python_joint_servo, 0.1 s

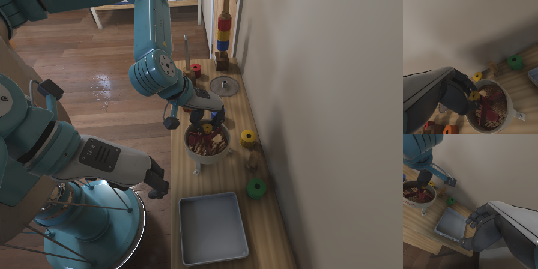R joints 94 27 -74 129 -124 108 -89, 437 -67 243, 0 0 -100, 100 0 0, 36, tips 15 22 124, 24 72 126, 6 72 125. L joints 103 31 -105 109 53 -89 113, 535 153 136, 0 -1 -100, -87 -50 1, 17, tips 12 -30 124, 24 -63 125, 6 -62 124. Torso joints 255. Base. Camera 562 -191 586, -7 58 -81, 99 11 -1
right.servo_j([1.634, 0.471, -1.294, 2.256, -2.168, 1.885, -1.551])
right.gripper.move(0.036)
right.move_thumb(0.015, 0.022, 0.124)
right.move_index(0.024, 0.072, 0.126)
right.move_middle(0.006, 0.072, 0.125)
left.servo_j([1.790, 0.548, -1.835, 1.909, 0.924, -1.552, 1.969])
left.gripper.move(0.017)
left.move_thumb(0.012, -0.030, 0.124)
left.move_index(0.024, -0.063, 0.125)
left.move_middle(0.006, -0.062, 0.124)
torso.move(0.255)
base.move(0.000, 0.000, 0.000)

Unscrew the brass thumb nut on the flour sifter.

right.servo_j([1.631, 0.474, -1.295, 2.254, -2.171, 1.881, -1.553])
right.gripper.move(0.037)
right.move_thumb(0.015, 0.021, 0.125)
right.move_index(0.023, 0.072, 0.126)
right.move_middle(0.006, 0.073, 0.125)
left.servo_j([1.766, 0.363, -1.806, 1.668, 1.124, -1.808, 2.366])
left.gripper.move(0.003)
left.move_thumb(0.021, -0.055, 0.115)
left.move_index(0.022, -0.051, 0.121)
left.move_middle(0.006, -0.054, 0.121)
